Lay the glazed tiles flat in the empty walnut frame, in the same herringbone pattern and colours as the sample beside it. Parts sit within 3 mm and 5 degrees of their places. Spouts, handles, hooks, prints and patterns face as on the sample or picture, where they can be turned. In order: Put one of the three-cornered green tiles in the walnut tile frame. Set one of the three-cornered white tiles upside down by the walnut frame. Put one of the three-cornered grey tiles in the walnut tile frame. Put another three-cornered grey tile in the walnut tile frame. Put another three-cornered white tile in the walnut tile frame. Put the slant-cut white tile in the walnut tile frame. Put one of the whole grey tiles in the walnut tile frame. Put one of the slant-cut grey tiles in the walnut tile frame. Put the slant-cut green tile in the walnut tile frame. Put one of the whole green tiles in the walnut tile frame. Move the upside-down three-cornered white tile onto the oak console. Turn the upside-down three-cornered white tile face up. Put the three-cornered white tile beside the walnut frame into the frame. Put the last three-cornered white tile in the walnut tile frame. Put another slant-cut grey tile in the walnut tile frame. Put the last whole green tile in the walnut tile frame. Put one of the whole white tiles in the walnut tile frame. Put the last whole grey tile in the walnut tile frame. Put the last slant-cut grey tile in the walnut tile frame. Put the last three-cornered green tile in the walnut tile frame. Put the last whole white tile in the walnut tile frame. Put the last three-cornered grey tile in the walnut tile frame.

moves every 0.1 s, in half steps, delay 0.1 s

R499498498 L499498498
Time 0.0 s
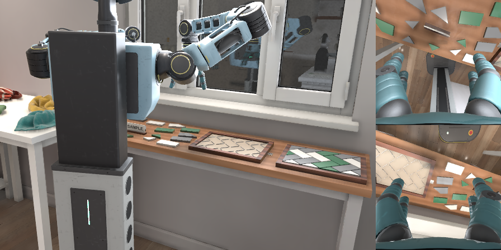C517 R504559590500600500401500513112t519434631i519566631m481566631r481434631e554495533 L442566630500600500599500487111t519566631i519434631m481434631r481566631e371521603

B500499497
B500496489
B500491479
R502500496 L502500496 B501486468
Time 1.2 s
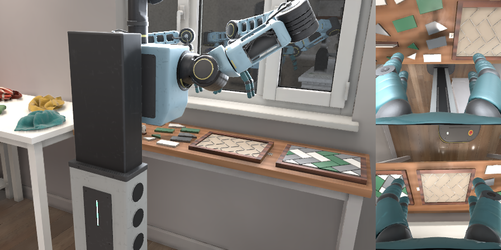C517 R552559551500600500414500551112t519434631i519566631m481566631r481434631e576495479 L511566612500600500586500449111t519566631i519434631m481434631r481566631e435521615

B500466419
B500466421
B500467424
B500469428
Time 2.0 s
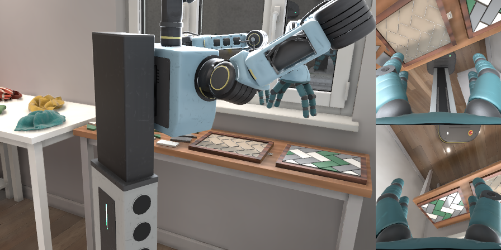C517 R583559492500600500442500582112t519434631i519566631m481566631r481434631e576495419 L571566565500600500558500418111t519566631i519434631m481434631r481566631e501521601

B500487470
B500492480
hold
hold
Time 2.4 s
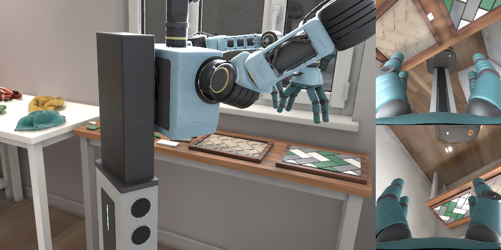C517 R585559485500600500446500584112t519434631i519566631m481566631r481434631e573495410 L577566558500600500554500416111t519566631i519434631m481434631r481566631e510522596

hold
R503498493 L487504509500492500500t500489500i500511500m500511500r500489500 B500500499
R513500477 L474508515500484500500t500488500i500512500m500512500r500488500
R530500455 L449518532500470500500t500489500i500511500m500511500r500489500
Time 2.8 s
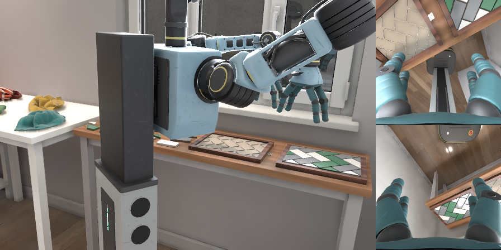C517 R587559483500600500446500584112t519434631i519566631m481566631r481434631e573496409 L574567560500600500558500419096t519556631i519444632m481444632r481557631e509522597

R542500438 L424526551500458500500t500489499i500511499m500511499r500489499
R550498430 L400538570500450500500t500489500i500511500m500511500r500489500
R551498429 L383544581500448500500t500489500i500511500m500511500r500489500
R540500442 L374546582500446500500t500488500i500512500m500512500r500488500
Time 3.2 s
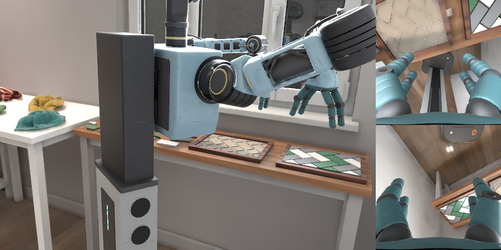C517 R594558473499600501446499584112t519434631i519566631m481566631r481434631e572507399 L560573570501600500576499436074t519544631i519454631m481454631r481546631e493525608

R529500457 L369548581499446503500t500488500i500511500m500511500r500489500
L367548578499446503500t500488500i500511500m500511500r500489500
R505498489 L367548578499446503500t500488500i500512500m500512500r500488500
L364548574501446502500t500488500i500512500m500512500r500488500
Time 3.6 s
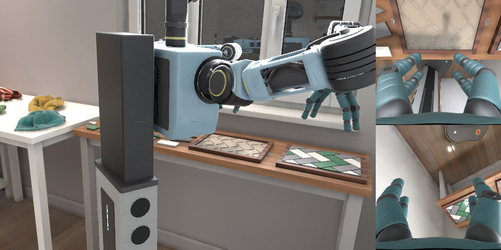C517 R598559468499600501446499584112t519434631i519566631m481566631r481434631e571512396 L538581584501600500593499463046t519529631i519467631m481467631r481533631e467530614

L365548572501446502500t500490500i500512500m500512500r500488500
L363548568501448502500t500495500i500507500m500507500r500493500
L363548566499448503500t500497500i500506500m500506500r500494500
R499500498 L361548562501446502500t500498499i500503499m500503499r500497499
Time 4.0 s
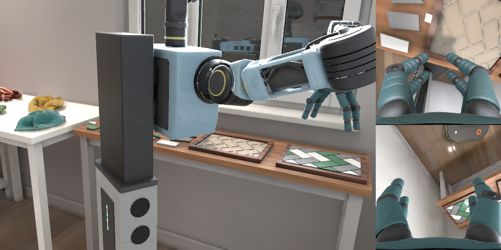C517 R598558468500600500446500584112t519434631i519566631m481566631r481434631e571512396 L515589596501600500600499494026t519520631i519478631m481478631r481522631e439533609

L362548559501446502500t500494499i500508498m500508498r500492498e362506417
Re501502502 L359548556501446502500t500498499i500504499m500504499r500497499e373504405
L358548554501446502500t500496499i500507498m500507498r500493498e390500401
L357546553501446502500t500503501i500498501m500498501r500501501e402494395
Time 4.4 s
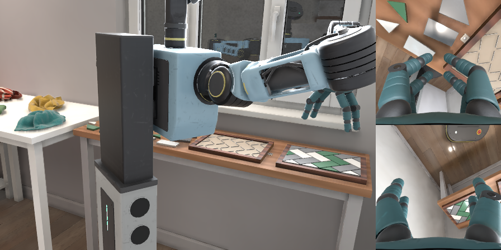C517 R598558468500600500446500584112t519434631i519566631m481566631r481434631e572513397 L492598606501600500597499526016t519516630i519483630m481483630r481517630e416534593

L356548551501446502500r500502501e418494396
L354548548501448502500t500503501e433496398
L353548543501448502500
L352548542501446502500
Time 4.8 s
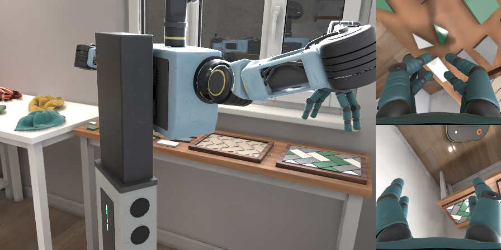C517 R598559468500600500446500584112t519434631i519566631m481566631r481434631e572512397 L467606615501600500584499554021t519519631i519481631m481481631r481519631e404533576

L353546539501446502500e469496425
L362544535501446502500
L378538529501450502500
L405530520501458502500
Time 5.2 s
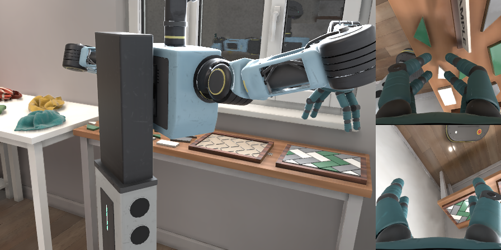C517 R598559468500600500446500584112t519434631i519566631m481566631r481434631e572512396 L444614621501600500562499578022t519519631i519481631m481481631r481519631e399533564

L437520514501468502500
L466510506e501492497
hold
L496500501501498502500
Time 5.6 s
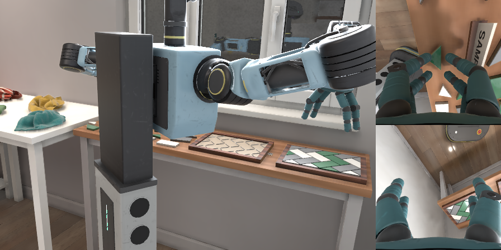C517 R598559468500600500446500584112t519434631i519566631m481566631r481434631e572512396 L435617623500600500551500586022t519519631i519481631m481481631r481519631e399532562

hold
hold
L500510500
L500522500498502501500
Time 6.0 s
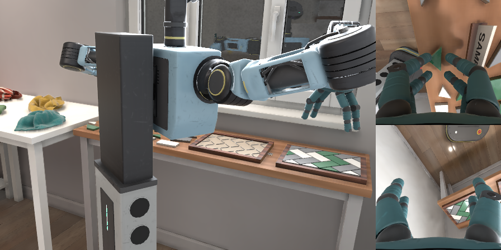C517 R598559468500600500446500584112t519434631i519566631m481566631r481434631e572512397 L435617623500600501550500586022t519519631i519481631m481481631r481519631e399531563

L500530500
L497532499
L499526498
L499518498
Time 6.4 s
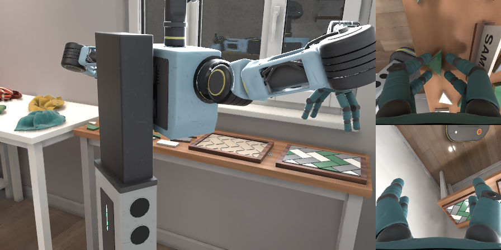C517 R598559468500600500446500584112t519434631i519566631m481566631r481434631e572512396 L435622623499600500551501586022t519519631i519481631m481481631r481519631e400532565

hold
L499504498
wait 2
Lt500495500i500505500m500505500r500495500
hold
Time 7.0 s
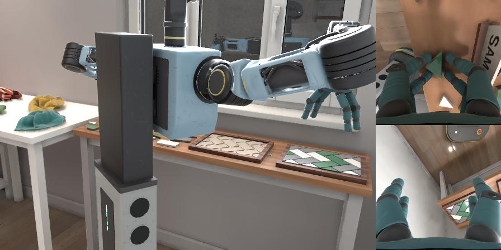C517 R598559468500600500446500584112t519434631i519566631m481566631r481434631e572512397 L435624623500600500551500586022t519519631i519481631m481481631r481519631e400532566

Lt500495500i500505500m500505500
Lt500495500i500505500m500505500r500495500
L498500501t500495500i500505500m500505500r500495500
Lt500499500i500501500m500501500r500499500
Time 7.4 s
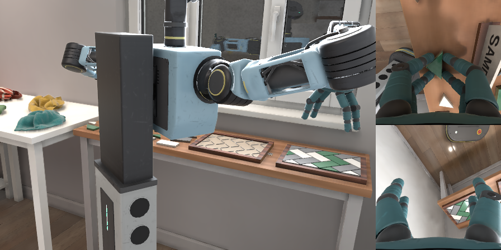C517 R598559467500600500446500584112t519434631i519566631m481566631r481434631e572512397 L435623623500600500551500586011t519513631i519486631m481486631r481514631e400532566

Lt500497498i500506497m500506497r500495497
Lt500494497i500511495m500511495r500490496
Lt500491496i500514494m500514494r500487494
Lm500512495
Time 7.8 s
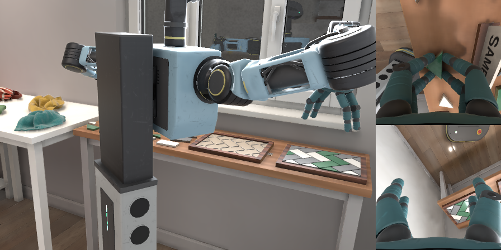C517 R598559468500600500446500584112t519434631i519566631m481566631r481434631e572512397 L435624623500600500551500586008t519512631i519488631m481487631r481513631e400533566

Li500512495
hold
Lt500493497
hold
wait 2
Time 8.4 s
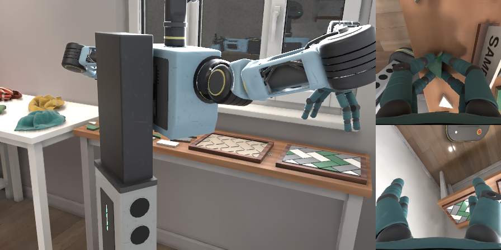C517 R598559468500600500446500584112t519434631i519566631m481566631r481434631e572512397 L435624623499600500551500586008t519512630i519488631m481487631r481512630e400533566

hold
L499498496
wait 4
L500494500
L502484499500502500500
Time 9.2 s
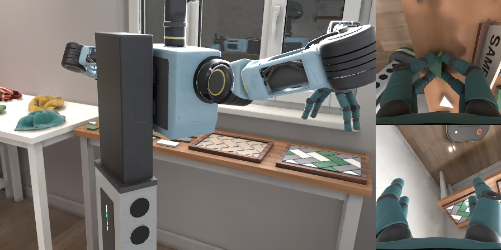C517 R598559468500600500446500584112t519434631i519566631m481566631r481434631e572512397 L435623623499600500551500586008t519512630i519488631m481487631r481512630e400532566

L512470497500514500500e498496494
L527460494499530498500e501494497
L557460488497552499500e505492514
L586464481497572499500e511494531
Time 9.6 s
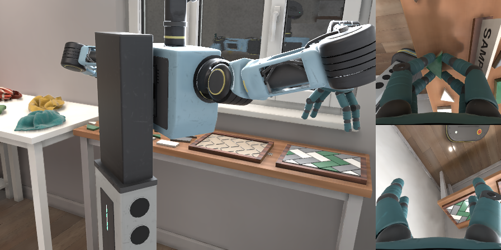C517 R598559468500600500446500584112t519434631i519566631m481566631r481434631e572512396 L438618622500600500560501580008t519512630i519488631m481487631r481512630e400531565

L615472473496586501500e519498553
L632480467494592499500e527504569
L640488461494594499500e537506584
L641494458493594497500e551512593
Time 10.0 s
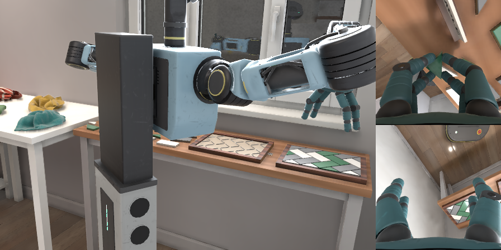C517 R598559468500600500446500584112t519434631i519566631m481566631r481434631e572512397 L457614618498600497591503541008t519512630i519488631m481487631r481512630e404531576

L641498455493594497500
L639500452492594496500
L638500448494594494500
L636498444494592494500
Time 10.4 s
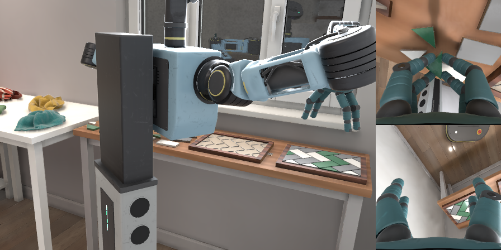C517 R598559468500600500446500584112t519434631i519566631m481566631r481434631e572512397 L482614610497600495599502485008t519512630i519488631m481487631r481512630e416533594

L634498441494592494500
L632498438493592493500
L631500433493594493500
L630500432492594491500e639512556
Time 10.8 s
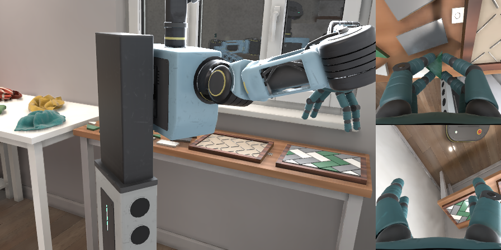C517 R598559468500600500446500584112t519434631i519566631m481566631r481434631e572512396 L505613600496600493576498435008t519512630i519488631m481487631r481512630e437537608

L631498429492592491500e647508543
L629498427492592491500
L627498424492592491500
L623500422492592491500
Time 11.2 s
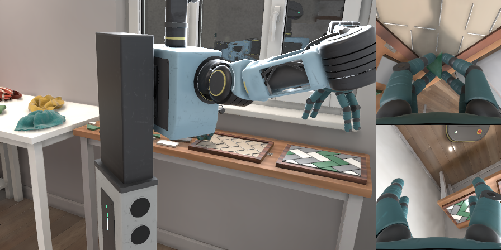C517 R598559468500600500446500584112t519434631i519566631m481566631r481434631e572512396 L527614587495599490530492405008t519512630i519488631m481487631r481512630e463538614

L613500424491592490500
L598502431491588490500
L574502448493574490500
L550500464494554492500
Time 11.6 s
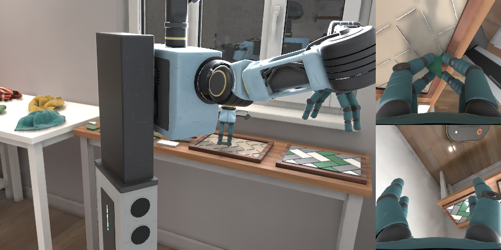C517 R598559467500600500446500584112t519434631i519566631m481566631r481434631e572513396 L546614575493599488476487404008t519512630i519488631m481487631r481512630e484540611

L525500480496530493500
L510500493498514497500
hold
hold
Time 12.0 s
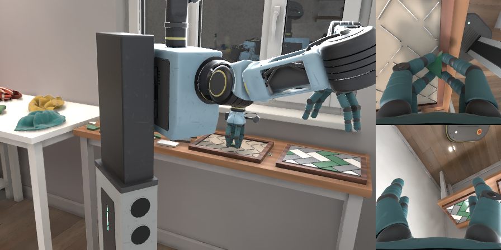C517 R598559467500600500446500584112t519434631i519566631m481566631r481434631e572513396 L551614571494599487458486411008t519512630i519488631m481487631r481512630e488541610

hold
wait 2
L497498502
hold
hold
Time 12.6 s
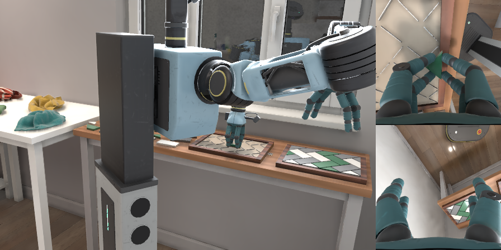C517 R598559467500600500446500584112t519434631i519566631m481566631r481434631e572513396 L551614571494599488458486411008t519512630i519488631m481487631r481512630e487541610

hold
L497508499
L496518501
L496524501499500498500
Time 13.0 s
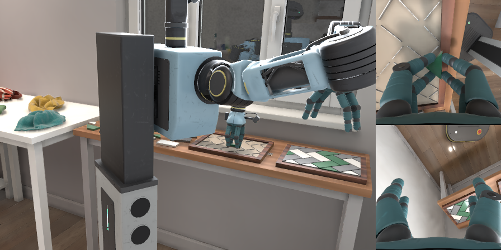C517 R598559467500600500446500584112t519434631i519566631m481566631r481434631e572513396 L551615571494599488458486411008t519512630i519488631m481487631r481512630e487541610

L497524502
L498518501
L498514501
hold
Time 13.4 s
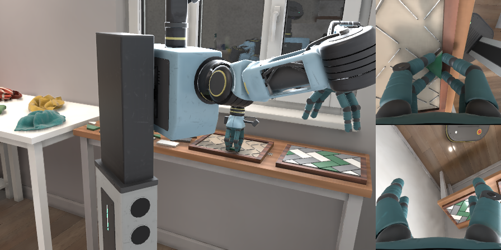C517 R598559468500600500446500584112t519434631i519566631m481566631r481434631e572513396 L551619572494599487458486411008t519512630i519488631m481487631r481512630e487543610

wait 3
Lt500497499i500507498m500506498r500494498
Lt500499500i500499500m500499500r500499500
Lt500502500i500498500m500498500r500502500
Lt500503500i500497500m500497500r500503500
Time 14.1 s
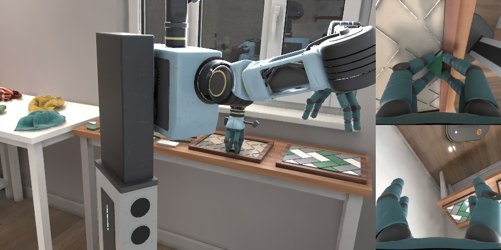C517 R598559467500600500446500584112t519434631i519566631m481566631r481434631e572513396 L551619572494599487458486411011t519513631i519486631m481485631r481513631e487543610

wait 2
Lt500501500i500498500r500501500
Lt500501500m500499500r500501500
Lt500502500r500502500
hold
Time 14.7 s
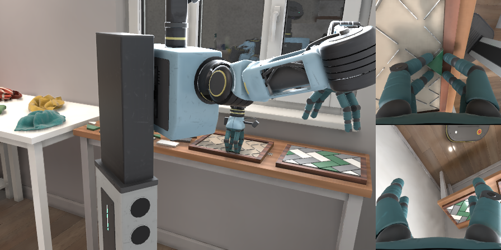C517 R598559467500600500446500584112t519434631i519566631m481566631r481434631e572513396 L551619572494599487458486411018t519517631i519483631m481483631r481517631e487543610

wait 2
L499494498e504490499
L496484501
L487470509502498499500
L473462521503494501500
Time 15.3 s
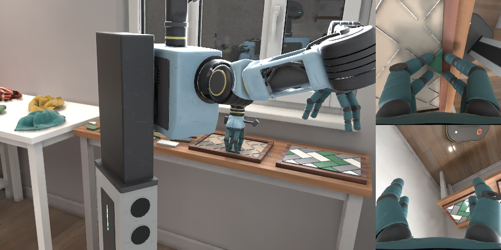C517 R598559467500600500446500584112t519434631i519566631m481566631r481434631e572512396 L551617572495599487458486410018t519518631i519483631m481483631r481517631e487541610

L447466543504490499500
L422476563504486499500
L394486579506484501500
L375492587506482501500
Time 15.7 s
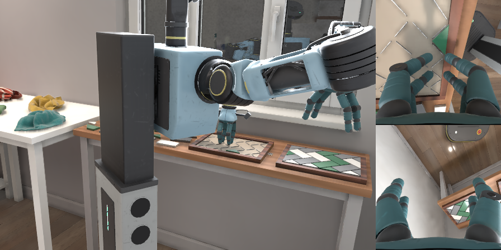C517 R598559467500600500446500584112t519434631i519566631m481566631r481434631e572512396 L539612581496599490464489407018t519518631i519483631m481483631r481517631e472538614

L362498588506482501500
L357500584506482501500
L352500578506482501500
L349500570506482501500
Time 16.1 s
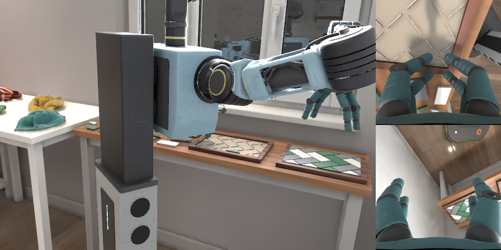C517 R598559468500600500446500584112t519434631i519566631m481566631r481434631e572512396 L516612596498600492474492404018t519518631i519483631m481483631r481517631e444536611

L346500565507482500500
L344502559507482500500e358488407
L340504552506482501500e371488394
L340510545506482501500e387488386
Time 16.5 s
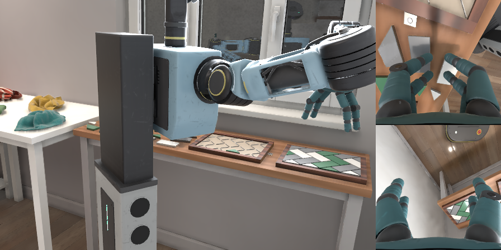C517 R598559468500600500446500584112t519434631i519566631m481566631r481434631e572513396 L486612608500600496486496401018t519518631i519483631m481483631r481517631e418534595

L349514537506482501500e407484387
L364520527506482501500
L396520517506486501500
L430516511506490501500
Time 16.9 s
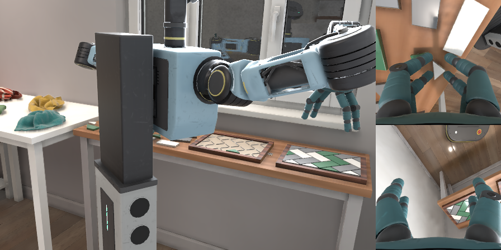C517 R598559468500600500446500584112t519434631i519566631m481566631r481434631e572512397 L466615613500600498495498400018t519518631i519483631m481483631r481517631e405531578

L463508506503494501500
L482504502
hold
hold
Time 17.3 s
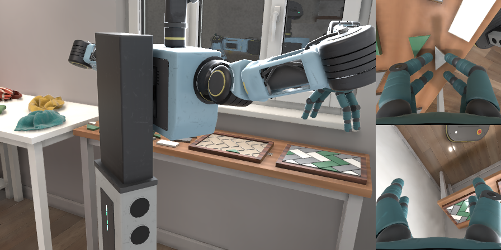C517 R598559468500600500446500584112t519434631i519566631m481566631r481434631e572512397 L461616614500600500498500400018t519518631i519483631m481483631r481517631e403530575

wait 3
L501500497
hold
L501500497
hold
hold
L499510498t500501500i500498500m500498500r500502500
L499522498
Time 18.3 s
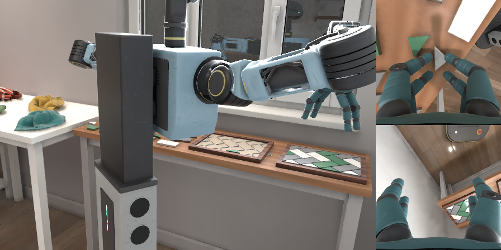C517 R598559468500600500446500584112t519434631i519566631m481566631r481434631e572512397 L461616613500600500498500400018t519518631i519483631m481483631r481517631e403530575

L499530498
L500532500
L500526500e505508511
L500518500503500501500e501508504
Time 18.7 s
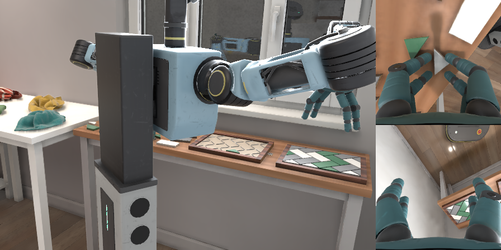C517 R598559468500600500446500584112t519434631i519566631m481566631r481434631e572512397 L462622613500600499498499400021t519518631i519481631m481481631r481519631e405531578

L499510498
hold
L499500498500500500500
hold
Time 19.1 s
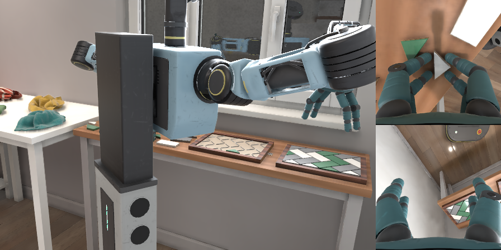C517 R598559468500600500446500584112t519434631i519566631m481566631r481434631e572512396 L461623613500600501498501400021t519519631i519481631m481481631r481519631e405532578

hold
Lt500496500i500505500m500505500r500496500
hold
Lt500496500i500505500m500505500r500496500
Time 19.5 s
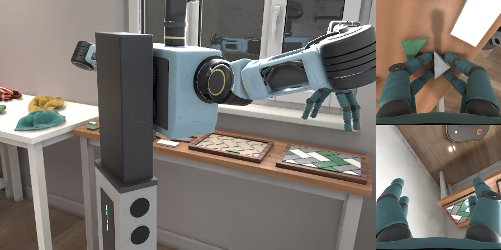C517 R598559468500600500446500584112t519434631i519566631m481566631r481434631e572512396 L462623613500600500498500400015t519516631i519484631m481484631r481517631e405532578

Lt500496500i500505500m500505500r500496500
Lt500496500i500505500m500505500r500496500
Lt500501500i500501500m500501500r500496500
Lt500498499i500505498m500504498r500496499
Lt500494498i500510496m500509496r500492497
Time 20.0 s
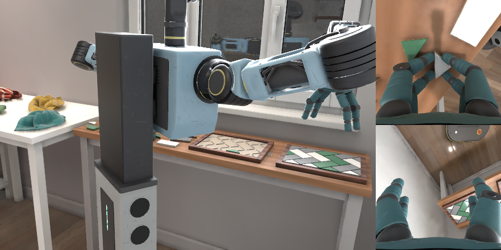C517 R598559468500600500446500584112t519434631i519566631m481566631r481434631e572512396 L462623613500600500498500400011t519514631i519486632m481487632r481514631e405532578

Lt500492497i500512495m500512495r500490495
Lt500495498i500508497m500509497r500492497
hold
Lm500508497
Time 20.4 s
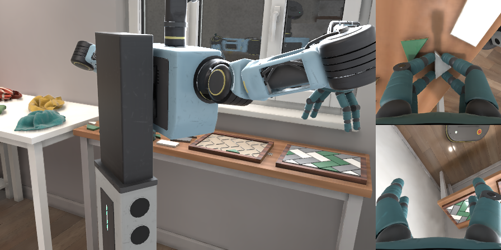C517 R598559468500600500446500584112t519434631i519566631m481566631r481434631e572512396 L461623613500600500498500400008t519513630i519488631m481488631r481513631e405532578

Lr500492497
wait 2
L499492498
L502484499500498500500
L512470497500488500500
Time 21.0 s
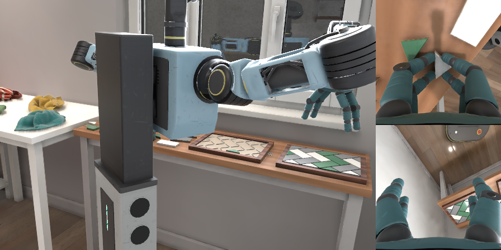C517 R598559468500600500446500584112t519434631i519566631m481566631r481434631e572512396 L462623613500600500498500400008t519513630i519488631m481488631r481514631e405531577

L527462494500472500500
L558460485498448501500
L588464480497428502500e529520553
L616472472497416502500t500495498i500510496m500509496r500491496e554526580
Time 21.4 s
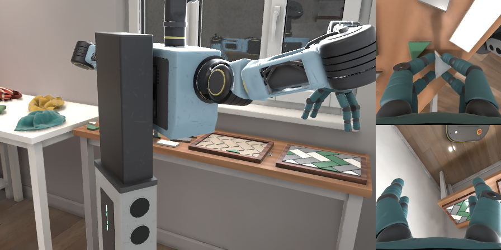C517 R598559467500600500446500584112t519434631i519566631m481566631r481434631e572512396 L468617612499600500518500402008t519513630i519488631m481488631r481514631e407532581

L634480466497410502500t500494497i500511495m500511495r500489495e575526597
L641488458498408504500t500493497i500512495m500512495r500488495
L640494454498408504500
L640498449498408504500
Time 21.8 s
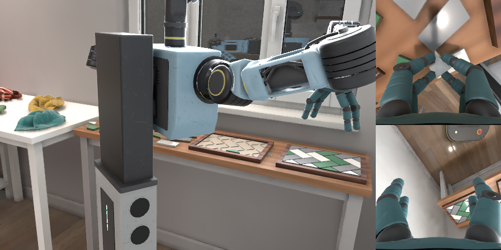C517 R598559468500600500446500584112t519434631i519566631m481566631r481434631e572512397 L490614606498600497565499424008t519512630i519488631m481488631r481513630e422536599

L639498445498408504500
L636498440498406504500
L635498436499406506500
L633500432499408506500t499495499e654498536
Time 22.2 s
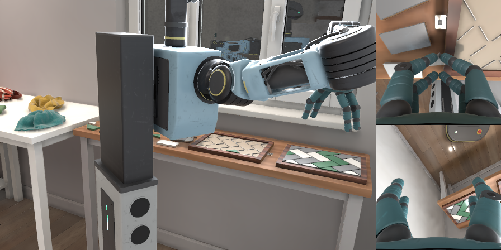C517 R598559468500600500446500584112t519434631i519566631m481566631r481434631e572512396 L514613597496600495595502469001t519510629i519492629m481495628r481507628e447536612

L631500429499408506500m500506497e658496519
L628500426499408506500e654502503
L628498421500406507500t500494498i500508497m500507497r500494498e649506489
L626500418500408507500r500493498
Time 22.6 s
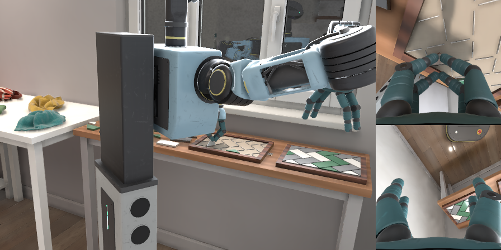C517 R598559468500600500446500584112t519434631i519566631m481566631r481434631e572512396 L537613585495600492597507523001t518509630i519493629m481495628r481507628e474536613

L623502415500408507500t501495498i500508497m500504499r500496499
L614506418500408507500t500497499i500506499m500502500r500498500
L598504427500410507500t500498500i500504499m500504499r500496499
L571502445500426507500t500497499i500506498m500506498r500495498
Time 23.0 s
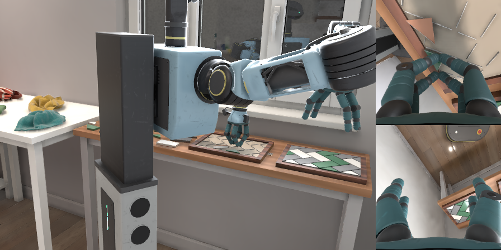C517 R599559468500600500446500584112t519434631i519566631m481566631r481434631e572512396 L558614570493599490570512570000t518508629i519495629m481494629r481507629e497539606

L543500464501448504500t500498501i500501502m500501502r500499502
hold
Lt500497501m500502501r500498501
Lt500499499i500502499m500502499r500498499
